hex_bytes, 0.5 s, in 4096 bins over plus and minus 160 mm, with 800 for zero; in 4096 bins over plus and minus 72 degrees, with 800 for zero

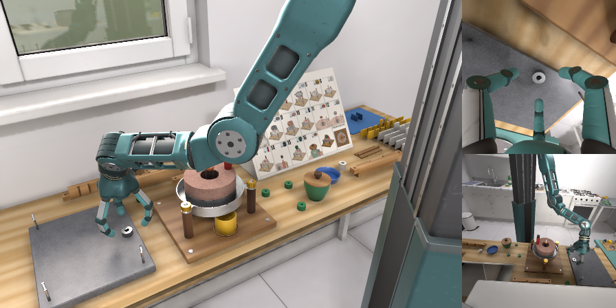R -275 586 701, 0 100 0, 48 0 -88, 76, tips 0 -47 153, 40 23 152, -39 23 152. Base. Camera 633, -1 50 87, 100 2 0

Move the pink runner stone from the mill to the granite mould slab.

B348533FA7FC8019D00C28006AE8039288A88056D68A7806800800800
